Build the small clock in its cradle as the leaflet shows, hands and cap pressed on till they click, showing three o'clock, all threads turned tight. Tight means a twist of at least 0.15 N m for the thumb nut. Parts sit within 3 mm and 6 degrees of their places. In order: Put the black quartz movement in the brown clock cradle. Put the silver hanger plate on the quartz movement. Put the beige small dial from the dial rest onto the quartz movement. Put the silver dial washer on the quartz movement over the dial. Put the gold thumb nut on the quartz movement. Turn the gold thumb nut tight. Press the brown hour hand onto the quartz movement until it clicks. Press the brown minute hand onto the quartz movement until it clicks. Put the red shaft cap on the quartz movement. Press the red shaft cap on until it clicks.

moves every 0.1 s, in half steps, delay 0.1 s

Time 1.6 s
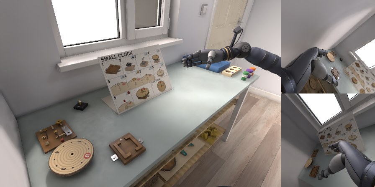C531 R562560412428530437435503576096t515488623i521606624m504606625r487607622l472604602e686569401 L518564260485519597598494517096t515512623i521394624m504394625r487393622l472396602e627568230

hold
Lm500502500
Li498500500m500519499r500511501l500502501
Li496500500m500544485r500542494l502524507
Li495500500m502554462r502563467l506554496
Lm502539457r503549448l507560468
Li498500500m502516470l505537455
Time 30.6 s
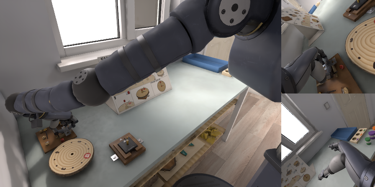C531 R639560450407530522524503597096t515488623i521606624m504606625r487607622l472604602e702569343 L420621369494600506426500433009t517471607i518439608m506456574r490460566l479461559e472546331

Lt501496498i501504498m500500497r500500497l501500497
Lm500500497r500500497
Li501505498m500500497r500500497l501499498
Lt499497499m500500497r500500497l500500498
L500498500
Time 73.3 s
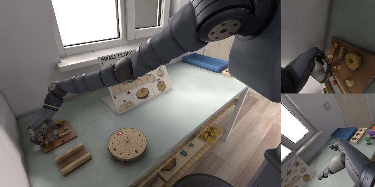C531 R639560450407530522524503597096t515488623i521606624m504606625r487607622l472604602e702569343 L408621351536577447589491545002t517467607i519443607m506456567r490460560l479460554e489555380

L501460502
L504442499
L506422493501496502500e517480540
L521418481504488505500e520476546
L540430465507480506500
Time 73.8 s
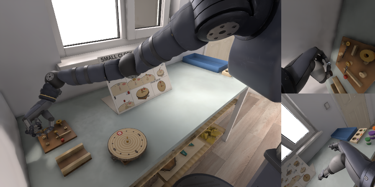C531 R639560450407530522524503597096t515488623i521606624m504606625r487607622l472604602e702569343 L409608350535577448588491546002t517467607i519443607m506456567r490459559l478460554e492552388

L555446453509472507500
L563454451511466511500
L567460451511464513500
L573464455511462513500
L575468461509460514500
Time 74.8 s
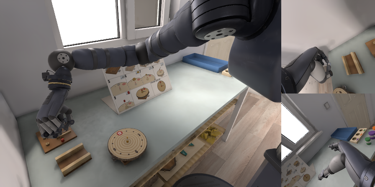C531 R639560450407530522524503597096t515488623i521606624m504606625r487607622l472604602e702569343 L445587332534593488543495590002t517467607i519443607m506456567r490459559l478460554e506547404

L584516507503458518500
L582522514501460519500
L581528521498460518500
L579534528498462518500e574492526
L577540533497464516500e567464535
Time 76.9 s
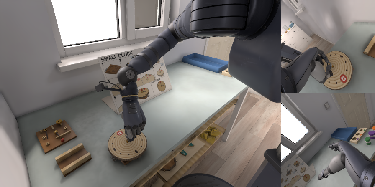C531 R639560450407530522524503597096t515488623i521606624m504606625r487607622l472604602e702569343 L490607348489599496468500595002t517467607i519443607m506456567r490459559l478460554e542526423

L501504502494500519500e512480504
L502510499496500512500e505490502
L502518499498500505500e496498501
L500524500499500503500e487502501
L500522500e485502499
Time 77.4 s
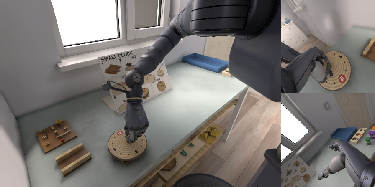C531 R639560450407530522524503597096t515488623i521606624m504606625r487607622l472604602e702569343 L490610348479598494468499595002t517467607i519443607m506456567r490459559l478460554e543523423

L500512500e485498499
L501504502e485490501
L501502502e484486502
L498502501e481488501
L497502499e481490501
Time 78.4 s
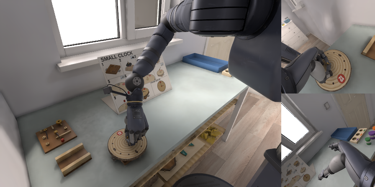C531 R639560450407530522524503597096t515488623i521606624m504606625r487607622l472604602e702569343 L490613348479597494469499595002t517467607i519443607m506456567r490459559l478460554e534518424

L496502501e485492499
Le483488500
L499500498e482490498
L501502497e482490498
Le491496499
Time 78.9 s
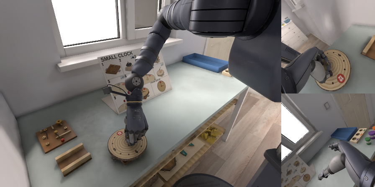C531 R639560450407530522524503597096t515488623i521606624m504606625r487607622l472604602e702569343 L489614348479597494469499595002t517467607i519443607m506456567r490459559l478460554e529515424

hold
L501500502
hold
L500500500
hold
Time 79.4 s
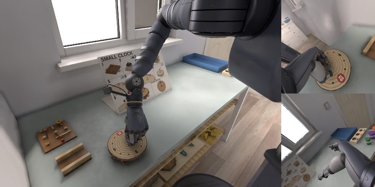C531 R639560450407530522524503597096t515488623i521606624m504606625r487607622l472604602e702569343 L490614348479597494468499595002t517467607i519443607m506456567r490459559l478460554e529515424

hold
L500502500500500496500
L500506500503500490500
L497508499505500490500
L497508499503500490500i500502500
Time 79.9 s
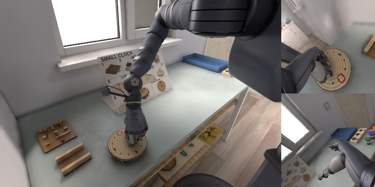C531 R639560450407530522524503597096t515488623i521606624m504606625r487607622l472604602e702569343 L490614348483598495468500595001t517466607i519444607m506456567r490459559l478460554e527515423

L498504501502500493500t500499500i500501500
Lt500502502i500499500
Lt500504502i500498499
Lt500506502i500496499
Lt500506501i499495500
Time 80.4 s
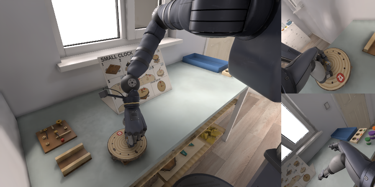C531 R639560450407530522524503597096t515488623i521606624m504606625r487607622l472604602e702569343 L490615348487599496468500595004t517468607i518442607m506456566r490459559l478460554e524515423

Lt500504500i499493500m500500504r500500502l500500502
Lm500500505r500502503
Lt500501499m500500506r500502503
Lt500500499r500501503l500500502
L500498500i500499500
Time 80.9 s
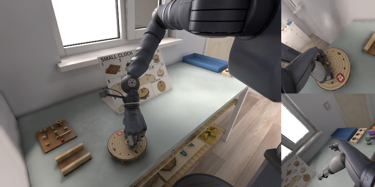C531 R639560450407530522524503597096t515488623i521606624m504606625r487607622l472604602e702569343 L489615348487599496468500595013t517473607i517434607m506457572r491461562l478460556e524515423

L502488499m500500501r500500502l500500502e498488501
L502472499r500499502l501501502e497470503
L500452500l501501502
L500440500
L500448500
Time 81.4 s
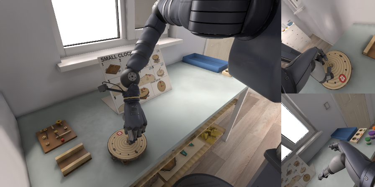C531 R639560450407530522524503597096t515488623i521606624m504606625r487607622l472604602e702570343 L490607348487599496468500595013t517473606i517433607m506457574r491460565l479461559e524509423

L500466500
L500484500
hold
hold
hold
hold
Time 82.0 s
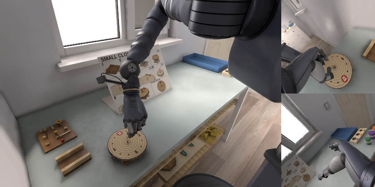C531 R639560450407530522524503597096t515488623i521606624m504606625r487607622l472604602e702570343 L490601348487599496468500595013t517473606i517433607m506457574r491460566l479461559e526503424

Lt500500501i500499502m500500501
Lt501506509i499491511m499499512
Lt500520517i500477517m498486535
Lt499531515i503468513m499463546
Lt500531506i506474504m501443535
Lt498519500i506487499m502454515
Lt498509499i504495499m501473502
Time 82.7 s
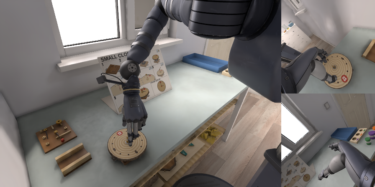C531 R639560450407530522524503597096t515488623i521606624m504606625r487607622l472604602e702570343 L490601348487599496468500595078t517503624i520399625m505421623r491460566l479461559e526503424

hold
hold
hold
L487498501504500500500t500492501i500513501m500508500
L471498502509502501500t500484501i500516501m500512500e457480488
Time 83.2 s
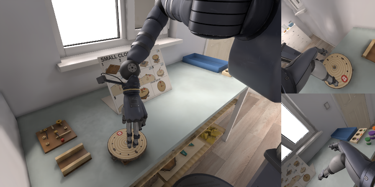C531 R639560450407530522524503597096t515488623i521606624m504606625r487607622l472604602e702570343 L490601348487599496468500595096t515512623i524394624m506394625r491460566l479461559e526503424

L447500507516506503500t500485501i500514501m500512500e427464476
L427502511523508504500t500488500i500512500m500512500e407454464
L412502512526510505500t500487500i500512500m500512500e406460456
L405500515526514505500t500487500i500511500m500512500e416466453
L405498519520520507500t500489500i500510500m500512500e436474460
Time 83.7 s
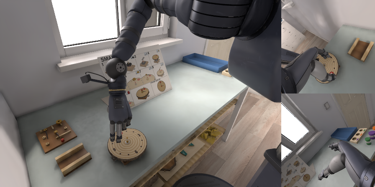C531 R639560450407530522524503597096t515488623i521606624m504606625r487607622l472604602e702569343 L474601351484598513474483595061t515491624i524418625m506413625r491460566l479461559e507494417

L405496521514522510500t500492500i500505500m500511500e454484468
L407496525509526512500t500498500i500504500m500505500e467494476
L410498528502530512500t500498500m500503500e480500486
L414498528497534514500t500497499i500503499m500502499l500500499
L420498530493538515500t500499500i500500499m500501500l500501500
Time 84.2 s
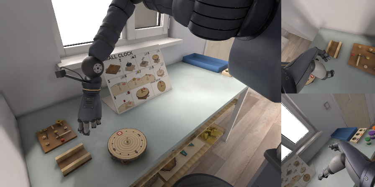C531 R639560450407530522524503597096t515488623i521606624m504606625r487607622l472604602e702569343 L448600358482594529498471596038t515480625i524428626m506427626r491460566l479461559e495491409

L424498531489540515500i500499500
L427500532484542515500l500500501
L433500532479544512500e511534513
L437502532476548511500e526558524
Re502498499 L444504532476550511500e533572526
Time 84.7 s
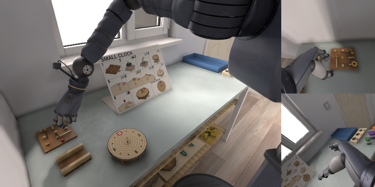C531 R639560450407530522524503597096t515488623i521606624m504606625r487607622l472604602e702569343 L427600366481595524538485591037t515479625i524427625m506427625r491460566l479461560e495497410

L449504534477552507500e530576518
L454506532475556503500
L460510530477558502500
L465514526478560500500
L469514527479562495500
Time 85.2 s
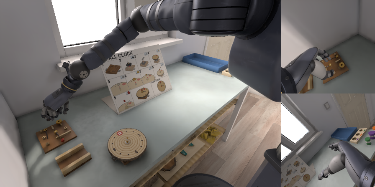C531 R639560450407530522524503597096t515488623i521606624m504606625r487607622l472604602e702569343 L413602374485598511579505561037t515479625i524427625m506427625r491460566l479461560e503518414

L477518524481562490500
L482522520487562488500
L486524514491554488500
L490526508496540489500e481532473
L495526504498524494500e484520480
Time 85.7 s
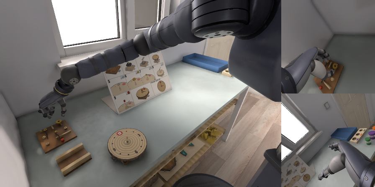C531 R639560450407530522524503597096t515488623i521606624m504606625r487607622l472604602e702569343 L408608380497600501600503508037t515479625i524427625m506427625r491460566l479461560e504539407

L500524500499510498500
L503514501
hold
L500500500
hold
hold
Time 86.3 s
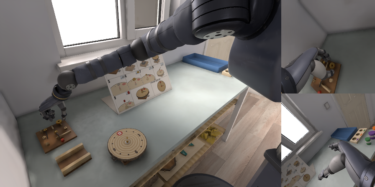C531 R639560450407530522524503597096t515488623i521606624m504606625r487607622l472604602e702569343 L407613380500600500600500497037t515479625i524427625m506427625r491460566l479461560e502542405

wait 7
L498508501
L498518501
L498522501
L500518500
L500510500
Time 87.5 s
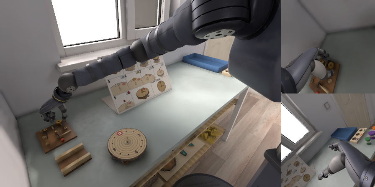C531 R639560450407530522524503597096t515488623i521606624m504606625r487607622l472604602e702569343 L407616380500600500600500497037t515479625i524427625m506427625r491460566l479461560e502544403

hold
hold
Lt500495500i500504500m500505500
Lt500494500
Li500505500m500505500
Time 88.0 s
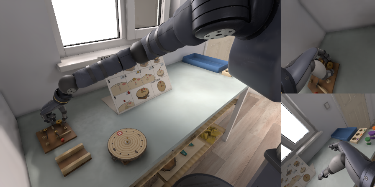C531 R639560450407530522524503597096t515488623i521606624m504606625r487607622l472604602e702569343 L407617380500600500600500497032t515477625i524430625m506430626r491460566l479461560e502545403

Lt500495500i500505500m500505500
Lt500495500i500505500m500505500
Li500505500m500506500
Lt499495500i500505500m500506500
Lt500497499i500501500m500501499
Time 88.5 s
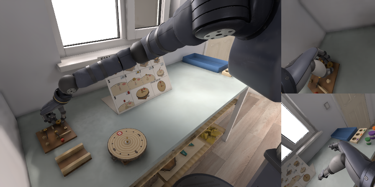C531 R639560450407530522524503597096t515488623i521606624m504606625r487607622l472604602e702569343 L407617380500600500600500497019t515471625i524436626m506437626r491460566l479461560e502545403

Lt501491497i499503499m500503498r500500499l500500498
Lt501486495i499505498m500505497r500500497
Lt501486496i499506498m500506497l501500497
Lt501486496i499508497m500507497r500500497
Lr499500497l501499497
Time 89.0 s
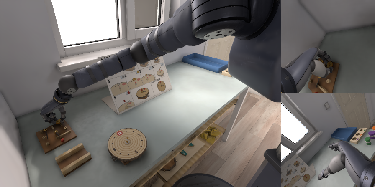C531 R639560450407530522524503597096t515488623i521606624m504606625r487607622l472604602e702569343 L407617380500600500600500497017t516469624i524436625m506438625r491460563l479461557e502545403

hold
Li499507498r500500497l500500498
Ll500500498
L500490500r500499497l500500498
L500476500
L500462500l500499498
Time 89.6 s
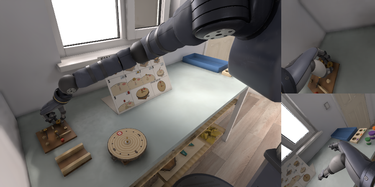C531 R639560450407530522524503597096t515488623i521606624m504606625r487607622l472604602e702569343 L407616380500600500600500497016t516469624i524437625m506438625r490460558l479460553e502544403

L503448501
L508436499500496500500r500499499
L515432494500490500500e509456529
L533450485500476500500e522456535
L554474478500464500500r499499499l500499499e538462537
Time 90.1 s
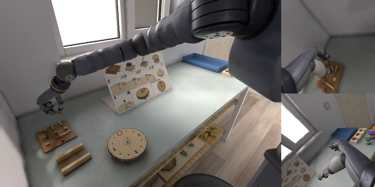C531 R639560450407530522524503597096t515488623i521606624m504606625r487607622l472604602e702569343 L409600379500600500600500503016t516469624i524437625m506438625r490458557l478459551e505534411

L567492475500456500500
L573500472500450500500
L576504469499448498500
L578504468499448498500
L576504469499448498500
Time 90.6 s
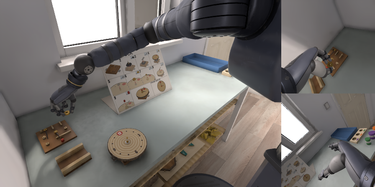C531 R639560450407530522524503597096t515488623i521606624m504606625r487607622l472604602e702569343 L427599373500600500591500542016t516469624i524437625m506438625r490458556l478458551e515526418

L576504469500448500500
L576504469500448500500
L576504469499448498500
L576502469499448498500
L578502468499448498500
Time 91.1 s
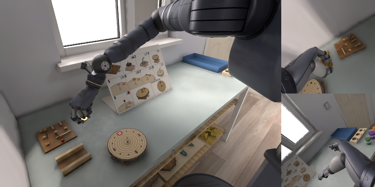C531 R639560450407530522524503597096t515488623i521606624m504606625r487607622l472604602e702569343 L449599363500600501557500582016t516469624i524437625m506438625r490458556l478458551e525516423

L578504468499446498500e519490506
L576504469499446498500e500468504
L574504470499448498500e497472503
L576504469499448498500e503486503
L576504469500450500500e502498499
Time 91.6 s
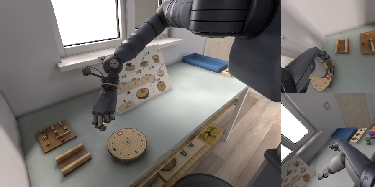C531 R639559450407530522524503597096t515488623i521606624m504606625r487607622l472604602e702569343 L468600356500600500515500599016t516469624i524437625m506438625r490458556l478458551e528512424

L575502472500450500500
L564502476499456498500
L550504479499464498500
L531510486500478500500
L516514492500490500500
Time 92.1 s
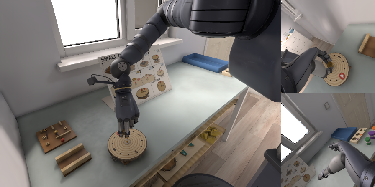C531 R639560450407530522524503597096t515488623i521606624m504606625r487607622l472604602e702569343 L487601349500600500473500596016t516469624i524437625m506438625r490458556l478458551e528512424

L506512498
L500504500
hold
hold
hold
L501506502
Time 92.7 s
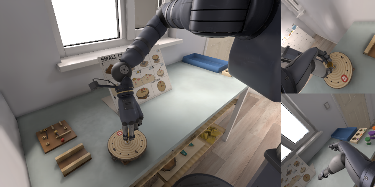C531 R639560450407530522524503597096t515488623i521606624m504606625r487607622l472604602e702569343 L489603348500600500469500595016t516469624i524437625m506438625r490458556l478458551e527513424

L500512504
L499516503
L500518500e490506497
L502518499t502487496i498508498m500506498r500499500e490508495
L500518500
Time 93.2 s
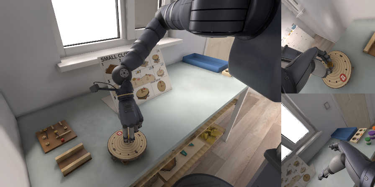C531 R639560450407530522524503597096t515488623i521606624m504606625r487607622l472604602e702569343 L489607348500600500469500595016t516469624i524437625m506438625r490457556l478458551e527515423

L500516500500498500500
L500512500
L500508500
hold
hold
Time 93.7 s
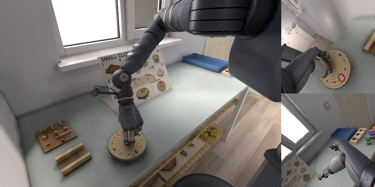C531 R639560450407530522524503597096t515488623i521606624m504606625r487607622l472604602e702569343 L489610348500600500468500595016t516469624i523437625m506438625r490457556l478458551e526518423

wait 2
L499500498500534500500e519492506
L497500499502566499500e518472508
L498500501502574499500e505462507
L498500501500564500500e506476504
L500500500498556501500e549518505
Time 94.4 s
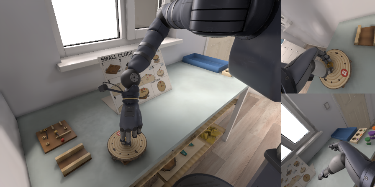C531 R639560450407530522524503597096t515488623i521606624m504606625r487607622l472604602e702569343 L489610348500600501511499599016t517469624i523437625m506439625r490457556l478458551e528512424

L500500500498554501500e594560501
L500500500500558500500t500486496e618586490
L500500500501568502500e627600469
L498500501501550502500
L498500501502520499500
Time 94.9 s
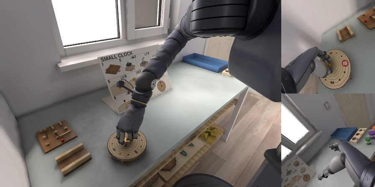C531 R639560450407530522524503597096t515488623i521606624m504606625r487607622l472604602e702569343 L489610348500600499558500582016t517469624i523437625m506439625r490457556l478458551e552529421

hold
hold
hold
Lt499488497i500506498m500504499e495494504
L498498501500498500500t500495499i500503499m500502499e486486508
